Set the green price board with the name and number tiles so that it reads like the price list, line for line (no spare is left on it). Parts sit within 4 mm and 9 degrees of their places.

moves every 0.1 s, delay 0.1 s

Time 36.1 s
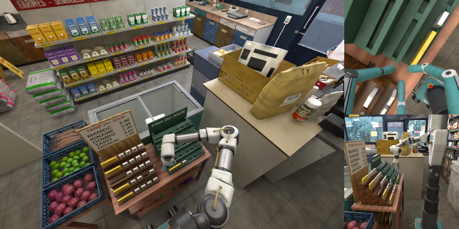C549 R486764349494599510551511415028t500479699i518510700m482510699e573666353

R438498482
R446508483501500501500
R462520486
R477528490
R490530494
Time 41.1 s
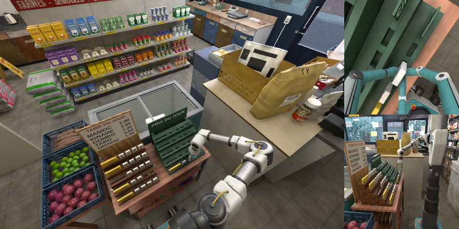C549 R538779372495600507551509414009t500487700i507506700m492506701e608664326

R500502499499500501500
R500505500498500502500
R501506500498500502500
R500505500
R500504499
R499504498
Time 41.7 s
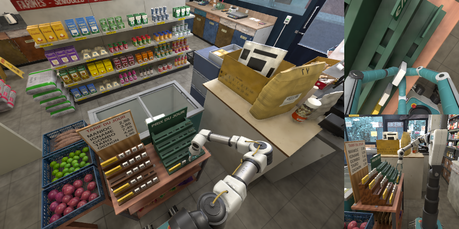C549 R538781372494600505551508414009t500487700i507506700m492506701e608665327

R499505498
R499507498
R500507499e497498505
R500507499e497498504
R500504499e497499503
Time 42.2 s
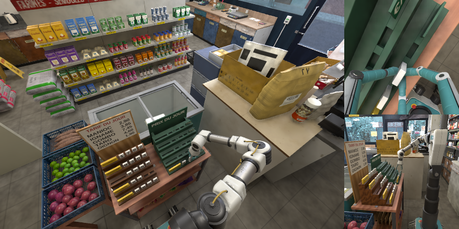C549 R538784372493600505551508414009t500487700i507506700m492506701e607665328

Re499501501
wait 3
Rt500502500i500498500m501498499
Rt500501500i500499500m500499500
Rt500500499i500500499m499500500
Rt500500499i501500500
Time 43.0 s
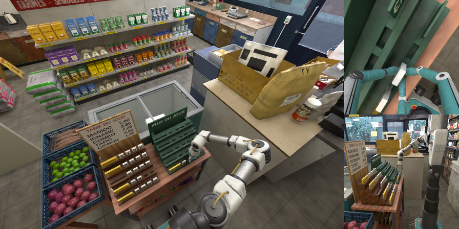C549 R538785372493600505551508414013t500485700i509507700m490507701e607665328

Rt500499500i501500500m499501500
Rt500498500i502501500m498501500
Rt500495500i506503500m494503500
R499497499t500493499i509504500m491504499
R499488498t500496500i507502500m494502499
R498478497t500500499
R491466492t500502500
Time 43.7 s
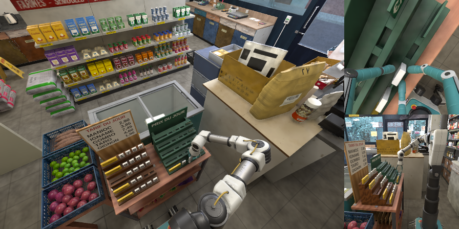C549 R538785372493600505551508414029t500478700i517511700m482511700e607665328

R481460485
R467466475m500499499
R456476466501500500500
R446486460
R441492460501500500500
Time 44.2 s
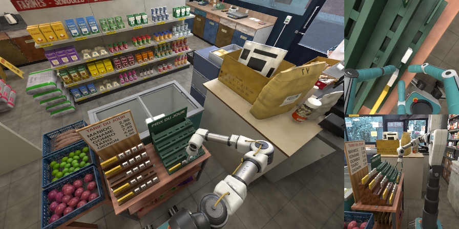C549 R530772366493600506551508414028t500480700i518511700m482510699e608663327

R438496460501500500500
R437498460501500500500e457506538
R437498460
R437498460502500500500
R437498461
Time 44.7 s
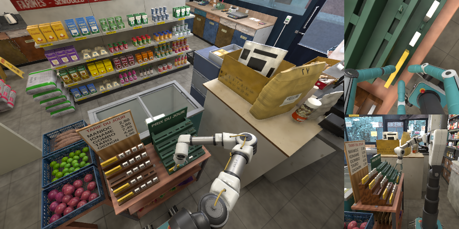C549 R506771351493600507551510414028t500480700i518511700m482510699e593666341

R437498460
R437497460501500501500e433510530
R437498460501500501500
R437499462502500500500
R437501464
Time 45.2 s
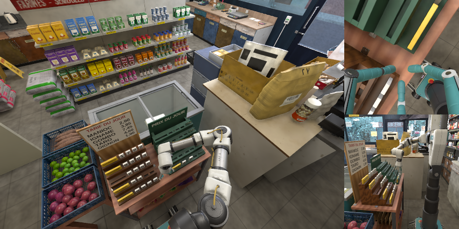C549 R479771335493599509551512415028t500480700i518511700m482510699e560672357

R440508468
R447516474501500501500e437519503
R462526480501500501500
R476532487
R489532493
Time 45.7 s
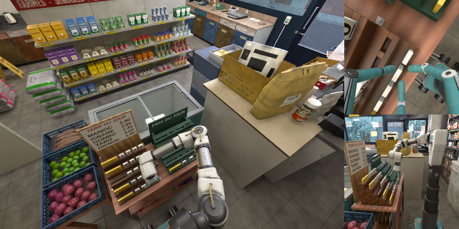C549 R460775325494599511551513415028t500480700i518511700m482510699e538678359

R496528496
R499518498
hold
R499503499
hold
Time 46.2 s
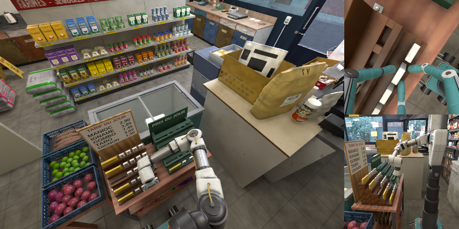C549 R458785323493599511551513415028t500480700i518511700m482510699e535684358

hold
hold
Rt500509500i490494500m509495501
hold
Rm508495500
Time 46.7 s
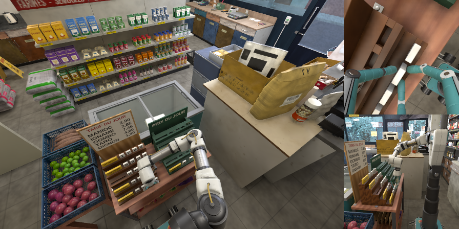C549 R457785323493599511551513415018t500485700i513508700m486508700e535684358

Rt500507499i493495498m508495498
Rt500510498i490492497m512493497
Rt500513496i487490495m514491495
Rt500516495i486488494m514489494
Rt500517493i486488493m513488493
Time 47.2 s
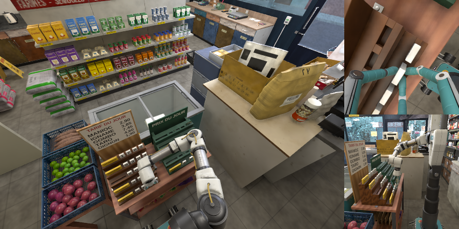C549 R457785323493599511551513415010t500486701i509506701m493506700e534684358

Rt500518493i486487493m511487493
hold
hold
R500491499
R500482498
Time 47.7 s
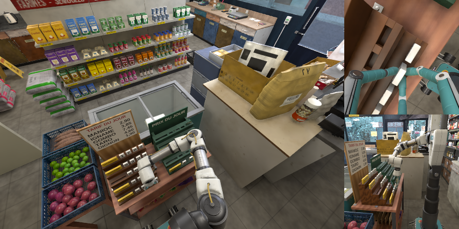C549 R457785323493599511551513415009t500487700i508506700m493506700e534684358

R502467496
R504455493e507476505
R511444489e511469506
R518439487e518466506
R527438495499500499500e532465504
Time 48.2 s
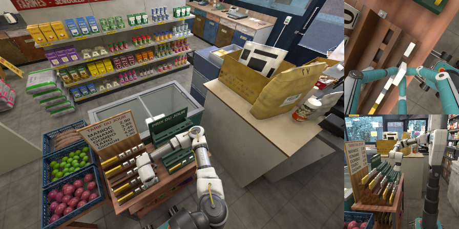C549 R460770321493599511551513415009t500487700i508506700m493506700e536678359

R535442507e547466500
R545457520e565472494
R554475528e580479487
R560490533
R563498535499500499500
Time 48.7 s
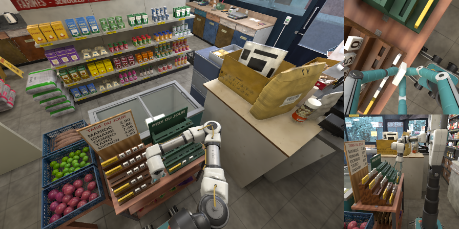C549 R478752329493599510551512415009t500487700i508506700m493506700e562664358

R564502536
R564504536
R564504536
R564504536500500499500
R564504537
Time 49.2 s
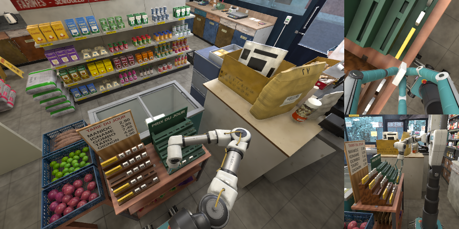C549 R503754343494599509551511415009t500487700i508506700m493506700e593663342

R564504537500500499500
R564504537500500499500
R564503537
R564503537500500499500
R564505536
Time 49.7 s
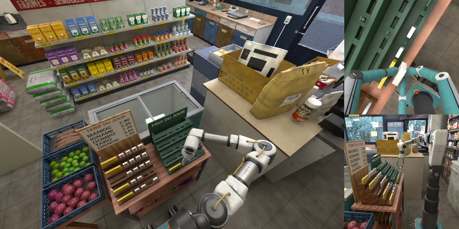C549 R528756359494600508551510415009t500487700i508506700m493506700e612661323

R562511536500500499500
R558519534
R542530534
R525538533
R511541527
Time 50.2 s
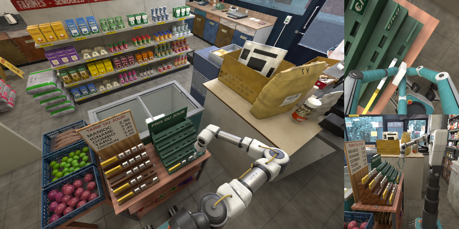C549 R547765373495600508551509415009t500487700i508506700m493506700e616660316

R503540519
R500534510
R499527503
R499517500
hold
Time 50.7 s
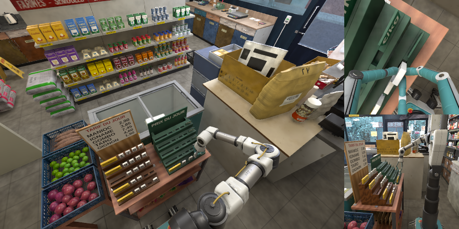C549 R548778378495600508551509415009t500487700i508506700m493506700e612663321

R499502499500500500500
hold
hold
hold
R499502498500500499500
R499505498
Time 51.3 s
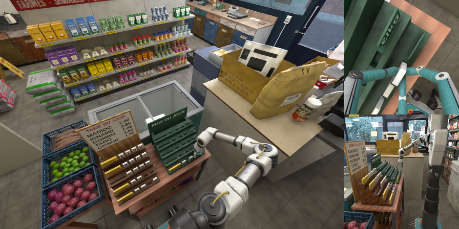C549 R548779378495600508551509415009t500487700i508506700m493506700e612663322

R499506498500501499500
R499505499500501499500
R499504498
R500504498
R500505498
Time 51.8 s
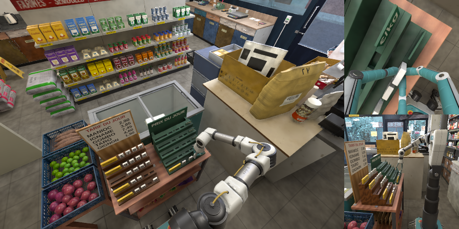C549 R548782378497600507551508414009t500487700i508506700m493506700e610664324

R500506499
R499507499
R499507499
hold
hold
